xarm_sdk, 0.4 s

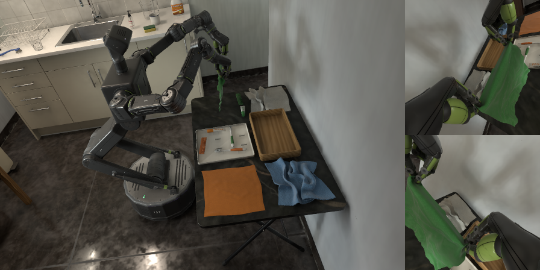R 545 -61 282, 0 0 -100, 95 30 0, 0, tips 16 37 125, 24 49 125, 7 49 126, -10 43 56, -22 42 51. L 546 149 280, -1 0 -100, -82 57 1, 0, tips 16 -45 124, 27 -52 126, 7 -49 126, -10 -43 56, -22 -41 51. Base. Camera 547 -1335 1029, -10 74 -66, 99 0 -15
right.set_servo_cartesian([545.2, -61.3, 282.1, 179.9, -0.1, 107.7])
right.set_gripper_position(0)
right.move_thumb(15.7, 37.1, 125.4)
right.move_index(24.0, 48.5, 125.2)
right.move_middle(6.7, 49.4, 126.2)
right.move_ring(-10.0, 43.1, 55.7)
right.move_little(-21.8, 41.7, 51.0)
left.set_servo_cartesian([545.5, 149.2, 280.5, 179.7, -0.3, -125.0])
left.set_gripper_position(0)
left.move_thumb(15.5, -44.9, 123.8)
left.move_index(26.8, -52.4, 126.3)
left.move_middle(6.6, -48.6, 126.0)
left.move_ring(-9.8, -42.6, 55.7)
left.move_little(-21.6, -41.5, 50.9)
base.move(0.0, 0.0, 0.0)

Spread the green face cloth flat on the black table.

right.set_servo_cartesian([566.2, -63.3, 266.7, 180.0, 0.1, 107.7])
right.set_gripper_position(1)
right.move_thumb(16.8, 56.2, 119.2)
right.move_index(21.0, 39.9, 121.9)
right.move_middle(5.5, 40.7, 121.4)
right.move_ring(-10.3, 42.7, 55.7)
right.move_little(-21.4, 41.7, 51.0)
left.set_servo_cartesian([566.2, 147.6, 264.2, 179.5, -0.1, -124.8])
left.move_thumb(16.3, -58.1, 118.3)
left.move_index(21.6, -40.9, 122.3)
left.move_middle(4.9, -40.9, 122.0)
left.move_ring(-10.0, -42.1, 56.1)
left.move_little(-21.2, -41.5, 50.9)
base.move(0.0, 0.1, 0.0)
